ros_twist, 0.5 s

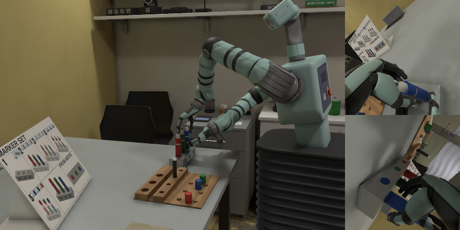R 531 49 66, 91 22 -34, -24 97 0, 44, tips 13 11 104, 20 68 105, 6 67 105. L 537 51 120, 0 0 -100, -56 -83 0, 37, tips 13 -15 105, 20 -64 105, 5 -65 105. Base. Camera -231 1541 610, 48 -85 -24, -88 -48 -3

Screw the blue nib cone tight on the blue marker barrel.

right_twist: {linear: {x: 0.000, y: 0.000, z: 0.000}, angular: {x: 0.00, y: 0.00, z: 0.00}}
right_gripper: {position: 0.033}
right_thumb: {thumb_x: 0.000, thumb_y: 0.009, thumb_z: -0.001}
right_index: {index_x: 0.000, index_y: -0.010, index_z: 0.001}
right_middle: {middle_x: 0.000, middle_y: -0.009, middle_z: -0.001}
left_twist: {linear: {x: 0.001, y: 0.001, z: -0.001}, angular: {x: 0.00, y: 0.00, z: 0.00}}
left_gripper: {position: 0.025}
left_thumb: {thumb_x: 0.000, thumb_y: -0.014, thumb_z: 0.000}
left_index: {index_x: 0.000, index_y: 0.010, index_z: 0.000}
left_middle: {middle_x: 0.000, middle_y: 0.010, middle_z: 0.000}
cmd_vel: {linear: {x: 0.000, y: 0.000}, angular: {z: 0.000}}
